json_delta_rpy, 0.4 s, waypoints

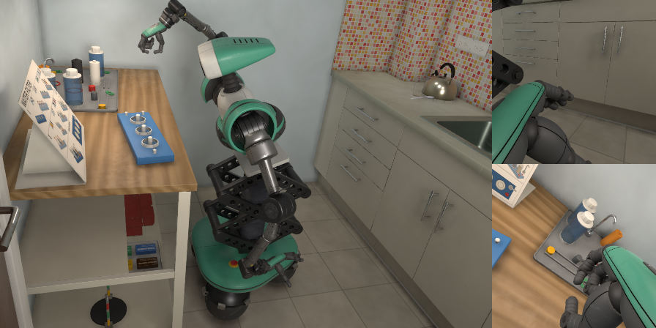R 417 -308 1082, 0 0 -100, 100 0 0, 8, tips 17 30 106, 18 63 107, 6 44 74, -10 40 66, -22 39 60. L -112 351 380, -77 32 -55, 60 63 -49, 96, tips 15 12 123, 21 -106 124, 4 -106 125, -13 -107 122, -28 -104 102. Base. Camera 579 1476 1532, -31 -83 -47, -95 28 12

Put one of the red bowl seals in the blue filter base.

{"right": {"position": {"x": 113.0, "y": -70.7, "z": -74.8}, "rotation": {"roll": -0.2, "pitch": 0.1, "yaw": -12.3}, "thumb": {"thumb_x": 0.0, "thumb_y": -0.1, "thumb_z": 0.0}, "index": {"index_x": 0.0, "index_y": 0.1, "index_z": 0.1}, "middle": {"middle_x": 0.0, "middle_y": 0.1, "middle_z": 0.0}, "ring": {"ring_x": -0.1, "ring_y": 0.4, "ring_z": -0.3}, "little": {"little_x": 0.5, "little_y": 0.7, "little_z": -0.5}}, "left": {"position": {"x": 0.2, "y": 0.1, "z": -0.2}}}
